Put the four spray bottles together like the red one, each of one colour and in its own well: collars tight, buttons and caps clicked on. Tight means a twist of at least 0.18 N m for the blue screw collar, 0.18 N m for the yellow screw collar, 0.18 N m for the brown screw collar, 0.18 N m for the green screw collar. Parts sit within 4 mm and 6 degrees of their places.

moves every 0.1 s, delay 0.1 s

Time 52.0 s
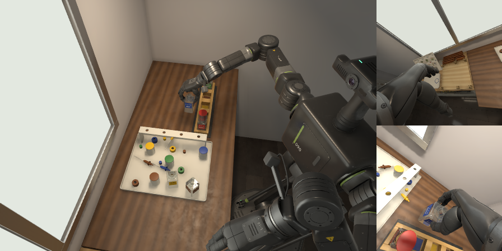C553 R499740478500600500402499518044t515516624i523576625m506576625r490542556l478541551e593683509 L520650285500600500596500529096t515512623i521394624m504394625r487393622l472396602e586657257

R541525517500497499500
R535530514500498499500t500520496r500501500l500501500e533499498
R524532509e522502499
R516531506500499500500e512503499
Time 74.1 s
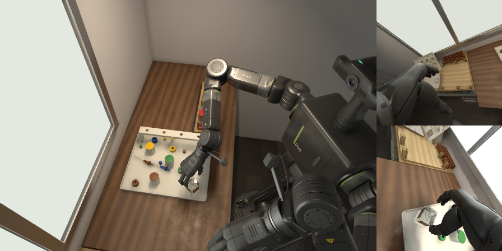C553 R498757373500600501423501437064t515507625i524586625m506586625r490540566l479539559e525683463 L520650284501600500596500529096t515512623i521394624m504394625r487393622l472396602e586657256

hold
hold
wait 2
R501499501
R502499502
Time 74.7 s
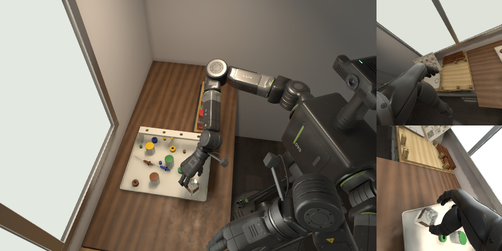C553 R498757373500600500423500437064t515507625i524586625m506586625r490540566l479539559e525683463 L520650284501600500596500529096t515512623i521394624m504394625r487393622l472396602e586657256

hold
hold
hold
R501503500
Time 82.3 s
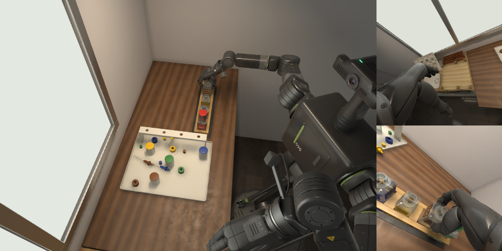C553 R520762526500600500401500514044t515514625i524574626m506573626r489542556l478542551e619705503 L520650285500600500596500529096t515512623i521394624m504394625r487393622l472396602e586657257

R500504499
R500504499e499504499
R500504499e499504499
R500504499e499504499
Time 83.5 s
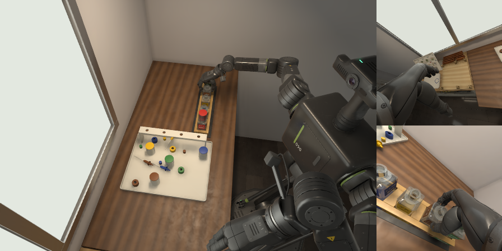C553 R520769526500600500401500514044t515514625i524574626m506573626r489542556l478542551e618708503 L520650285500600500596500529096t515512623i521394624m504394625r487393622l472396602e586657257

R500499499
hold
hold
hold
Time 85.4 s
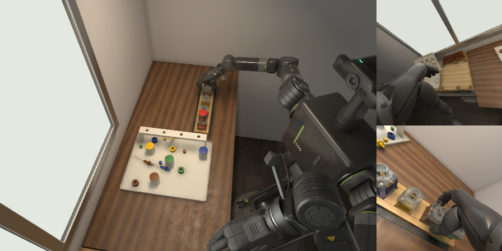C553 R520766526500600500400500509059t515509625i524584626m506584626r490540561l478540556e618707503 L521650285500600500596500529096t515512623i521394624m504394625r487393622l472396602e586657257

R499474498500479500500r500500502
R500473499500477500500r500500502
R500478499500481500500r500500502l500500501
R499485499500487500500r500500502
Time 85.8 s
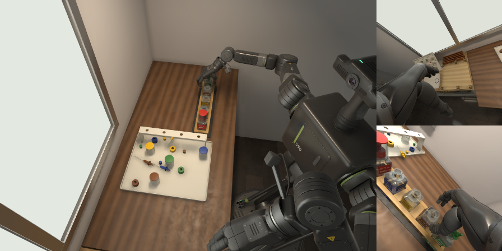C553 R520756526500600500402500479059t515510625i524584626m506584626r490540564l478540558e614704505 L521650285500600500596500529096t515512623i521394624m504394625r487393622l472396602e586657257

R500493499500493500500l501500501
R500497499
Rl501499501
hold
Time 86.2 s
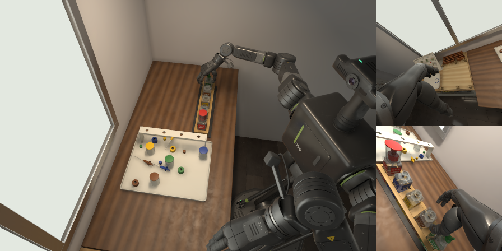C553 R520754526500600500404499470059t515510625i524584626m506584626r490540566l479539560e613704505 L521650285500600500596500529096t515512623i521394624m504394625r487393622l472396602e586657257

hold
Rt500498500i499503500m500495498
Rt500491501i496511501m499481489
Rt500484500i494517500m499464468
Rt500482498i494516498m500468460
Ri495510497m501484465
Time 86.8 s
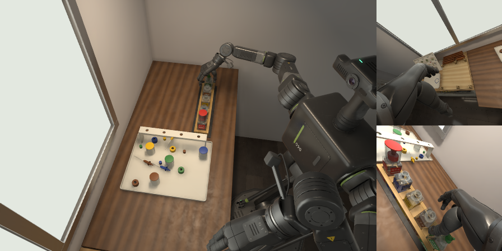C553 R520754526500600500404499470064t515497625i519599626m505552602r490540566l479539560e613704505 L520650285500600500596500529096t515512623i521394624m504394625r487393622l472396602e586657257

Rm501496481
Rm501499492
Rt500499500
Rm500500499
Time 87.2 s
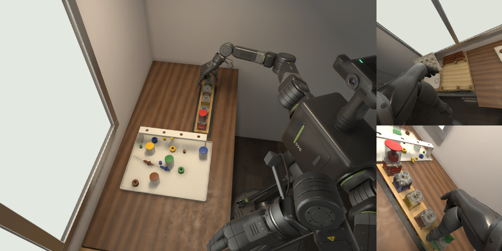C553 R520754526500600500404499470071t515488623i515605624m506543575r490540566l479539560e613704505 L521650285500600500596500529096t515512623i521394624m504394625r487393622l472396602e586657257

hold
R499497499t500502501i500497501
R499492498t500508501i500492501
R497486497500501499500t500512501i500488501e497498501
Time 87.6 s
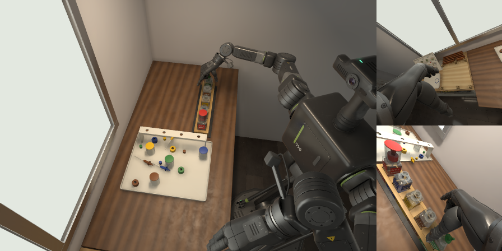C553 R520753526499600500404499471066t515490624i515600626m506543574r490540566l479539560e613704505 L520650285500600500596500529096t515512623i521394624m504394625r487393622l472396602e586657257

R490477494499503498500t500513501i500490500e492494503
R481471491498506498500e486489505
R472475484497510497500i500493499e480487506
R464484477496514496500t500503498i500490499
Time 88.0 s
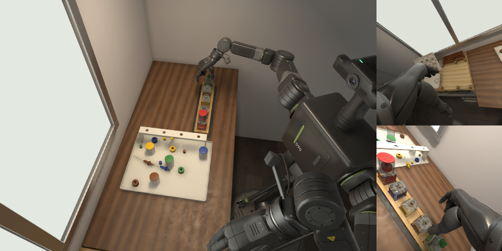C553 R513743522502600497402502479047t515504625i515588626m506543574r490540566l479539560e608700507 L521649285500600500596500529096t515512623i521394624m504394625r487393622l472396602e586657256

R459497472495516495500t500508499i500489500
R461507470494517496500t500510500i500488500
R463514467494518497500t500511500i500488500
R466518465493518497500t500511500i500495500
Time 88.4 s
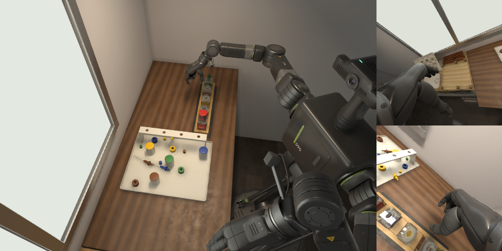C553 R497745510507599487400507502029t515514624i515573625m506543574r490540566l479539560e595693509 L520650285500600500596500529096t515512623i521394624m504394625r487393622l472396602e586657257

R470521463493517497500t500509500i500495500
R474523463493517498500t500501500i500499500
R478525461494517499500t500503499i500492499m500500499l500500499
R481526461494516499500t500501500i499498500m500501500l500501500
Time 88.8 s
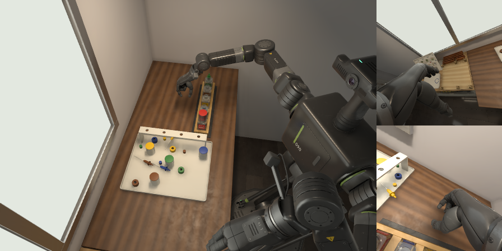C553 R486755494506597476404512525020t515521624i515568625m506543574r490540566l479539559e583687508 L520650285500600500596500529096t515512623i521394624m504394625r487393622l472396602e586657257

R484527460494516499500t500504500m500500501l500500501
R488528463494515499500t500501500i500501500m500500501l500500501
R492529468495512500500t500508499i501492498m500500499r500500499l500500499
R495527476496509500500t500502500i500501500m500500499r500500501l500500499
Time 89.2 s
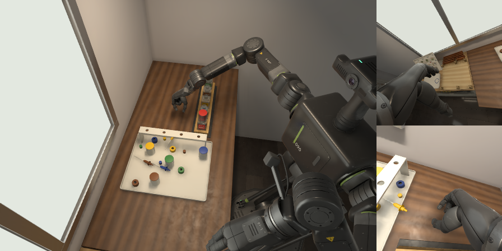C553 R480767479502595468411517543014t515525624i515565625m506544574r490540566l479539560e569683504 L520650284500600500596500529096t515512623i521394624m504394625r487393622l472396602e586657257

R497520484497506500500t500504500i500498500r501500500e484501492
R499512492t500498501i500505501m500500501r500500501l500500501e492503495
R501505497500502501500e498503498
R501500499500501501500e500501499
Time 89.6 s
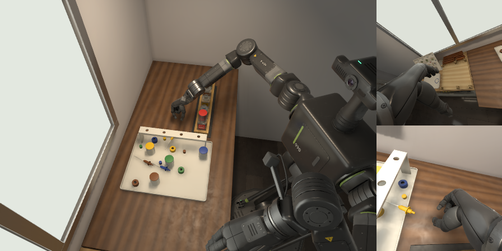C553 R479774474500594465414518547014t515526625i516567625m506544574r490540566l478539560e565684502 L520650285501600500596500529096t515512623i521394624m504394625r487393622l472396602e586657257

Ri499501500
hold
R500498499
R499499496
R499501492
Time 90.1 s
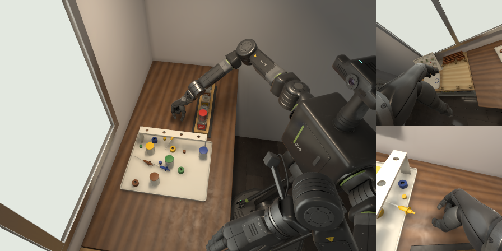C553 R479774474500594465414518547015t515525625i515568625m506544575r490540567l478539560e564684502 L520650284501600500596500529096t515512623i521394624m504394625r487393622l472396602e586657257

R498504486
R496506481
R495507478
R495508477
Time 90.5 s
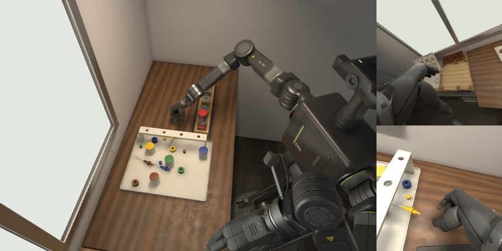C553 R477776468500594465414517547015t515525625i515568625m506544575r490540567l478539560e559685499 L520650285500600500596500529096t515512623i521394624m504394625r487393622l472396602e586657257

R495508477
R496508478
R496507480
R497506482t500504500i500498500
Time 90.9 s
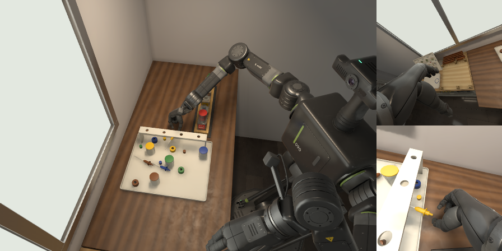C553 R475780459500594465414518547015t515525625i515568625m506544575r490540567l478539560e553686495 L520650284501600500596500529096t515512623i521394624m504394625r487393622l472396602e586657257

R498503487t500507500i500495500
R499501493
R500500497500499500500t500506500i500495500
Rt500505500i501495500
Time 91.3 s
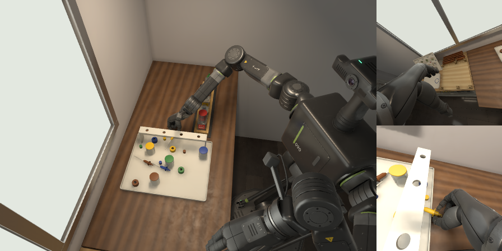C553 R474782455500594465414518547007t515532625i515563625m506544575r490540567l478539560e550687494 L520650284501600500596500529096t515512623i521394624m504394625r487393622l472396602e586657257

Rt500505500i501495500
Rt500506500i501495500
Rt500503499i500497499r500500499
Rt501509497i501491497m500500498r500500498l501500498
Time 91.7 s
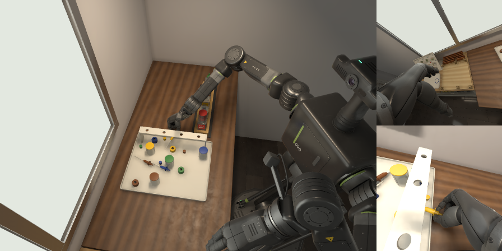C553 R474782455500594465413518547001t515536625i516560626m506544575r490540567l478539560e550687494 L520650285501600500596500529096t515512623i521394624m504394625r487393622l472396602e586657257

Rt501515494i502485494m500500497r500500497
Rt502518493i503484494m500500497r500500497l501500497
Ri503483493m500500497r500500497
Rm500500497r500500497l501500497
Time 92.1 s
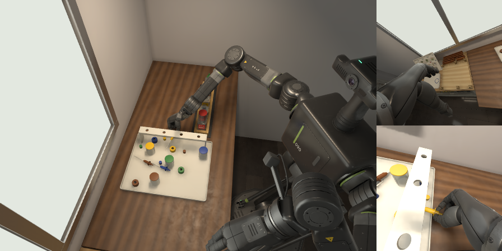C553 R474782455500594465413518547000t515538624i516559625m506544572r490540563l479539557e550687494 L520650284501600500596500529096t515512623i521394624m504394625r487393622l472396602e586657257

R502498500m500500497r500500497
Ri503483494m500500497r500500497l500500498
R502499500m500500497r500501497l500500498
hold
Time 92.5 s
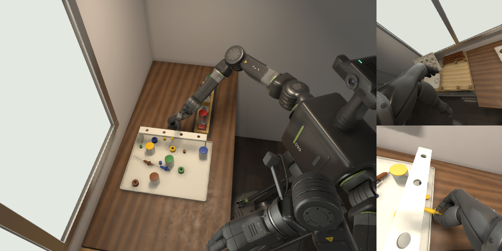C553 R474782455500594465413518547000t515538624i516558625m507544568r490540560l479539554e551687494 L520650284501600500596500529096t515512623i521394624m504394625r487393622l472396602e586657257

Rm500500497r500501498l500501498
hold
R501497501i503483493m500500497r500501498
R502496502
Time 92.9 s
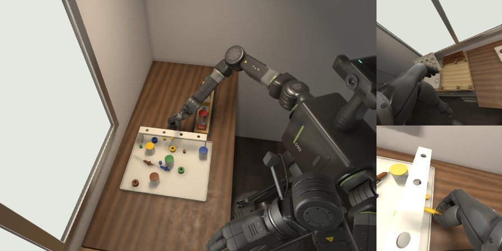C553 R474782455500594465413518547000t515538624i516558626m507544565r490541557l479540552e551687494 L520650284501600500596500529096t515512623i521394624m504394625r487393622l472396602e586657257

R503494506m500501498r499501499l500501499
R504492512
R506490518500501500500
R507488521
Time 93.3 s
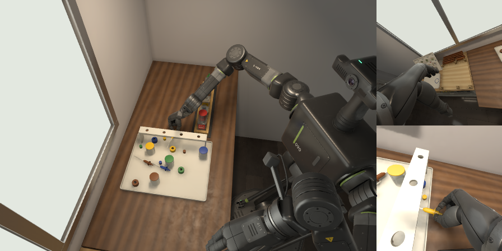C553 R475780459500594465413518547000t515538624i517558625m507545562r490542556l478541551e555686497 L520650284501600500596500529096t515512623i521394624m504394625r487393622l472396602e586657257

R507487523
R507488524
R507487524501499500500
R507485523503498499500
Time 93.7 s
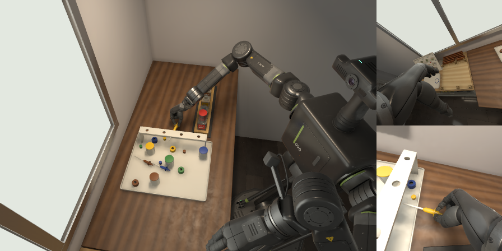C553 R478776469500594465414518547000t515538624i517558625m507545562r490542556l478541551e562685501 L520650285501600500596500529096t515512623i521394624m504394625r487393622l472396602e586657257

R508480521507497498500
R509475520512495496500
R511471520518492493500
R514469520523490492500
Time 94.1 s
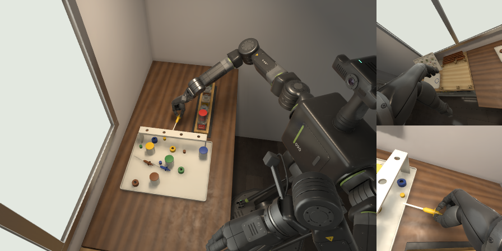C553 R481767479506597477412515544000t515538624i517558625m507545562r490542556l478541551e569683504 L520650285501600500596500529096t515512623i521394624m504394625r487393622l472396602e586657257

R517468519525489492500
R520469519527489492500
R522469518528490492500
R525470518528490493500
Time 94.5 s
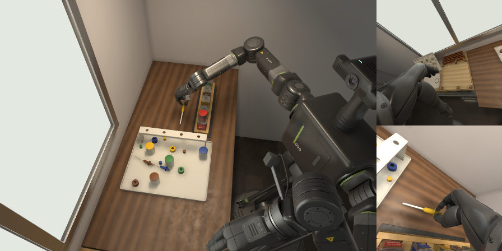C553 R489755489517597515407511535000t515538624i517558625m507545562r490542556l478541551e573683506 L520650284501600500596500529096t515512623i521394624m504394625r487393622l472396602e586657257

R528471516528490494500t503517494r500501500
R531472515528490495500
R533472513529491495500e520505504
R535473512529491496500e522506503
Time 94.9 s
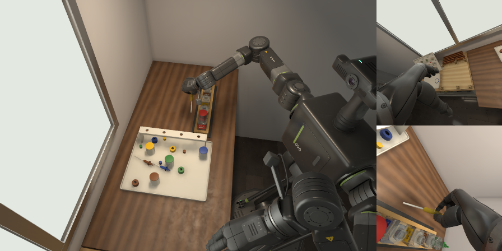C553 R501742497519582554403506525000t515537624i517558625m507545562r490543556l478541551e581684508 L520650285501600500596500529096t515512623i521394624m504394625r487393622l472396602e586657257

R534475511527492497500e523504504
R533478510525493498500e524501503
R528485507521494498500
R520489504514496499500
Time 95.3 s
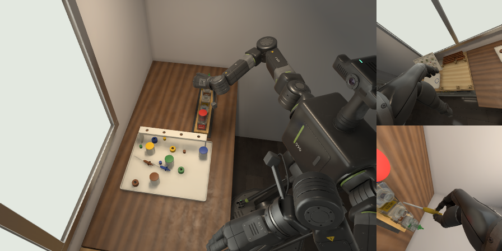C553 R514732503514556582401502516000t515537624i517558625m507545562r490543556l478541551e591685509 L520650285500600500596500529096t515512623i521394624m504394625r487393622l472396602e586657257

R511495502508498499500
hold
R500499499
hold
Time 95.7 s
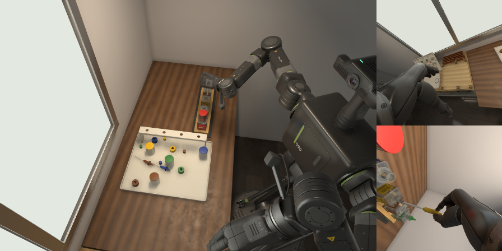C553 R518730504512547587401501513000t515537624i517558625m507545562r490543556l478541551e593685509 L520650285500600500596500529096t515512623i521394624m504394625r487393622l472396602e586657257

hold
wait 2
R500499498
hold
hold
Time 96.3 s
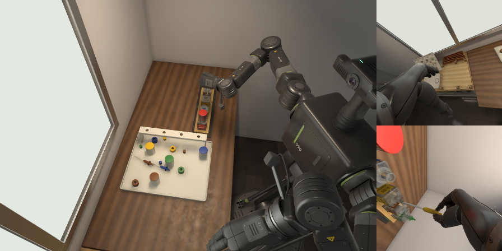C553 R518730504512547587401501513000t515537624i517558625m507545562r490543556l478541551e593685509 L520650285500600500596500529096t515512623i521394624m504394625r487393622l472396602e586657257

hold
R500500499501500501500
R501501498502500502500
R501502497503500504500
R501503497503500505500t504517494
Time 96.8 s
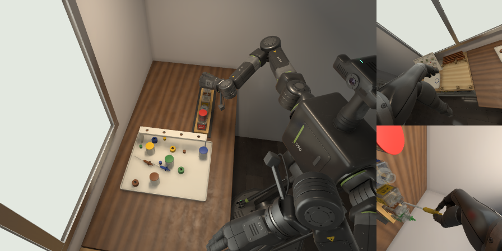C553 R518730504511546588401499513000t515537624i517558625m507545562r490543556l478541551e592684509 L520650285500600500596500529096t515512623i521394624m504394625r487393622l472396602e586657257

R500504498502500504500
R500504498
R500504499
R501505499
